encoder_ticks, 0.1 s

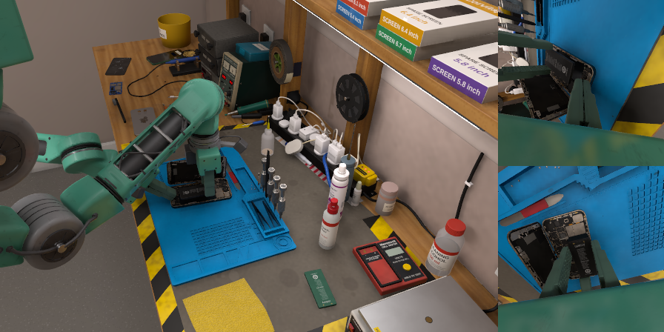R joints -9 -43 88 65 123 143 -24, 392 -173 31, 0 0 -100, -40 -92 0, 35. L joints -61 -55 76 79 129 73 113, 326 -130 13, 68 -30 -67, -62 27 -74, 0. Torso joints 382. Base. Camera -8 -825 713, 49 61 -63, 78 -62 1
1945,1559,3054,2787,3452,3680,1776,35,1354,1417,2913,2943,3521,2874,3330,0,382,0,0,2048

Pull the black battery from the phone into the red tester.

1996,1503,3123,2786,3432,3704,1644,26,1356,1421,2907,2934,3527,2869,3332,0,381,0,0,2048
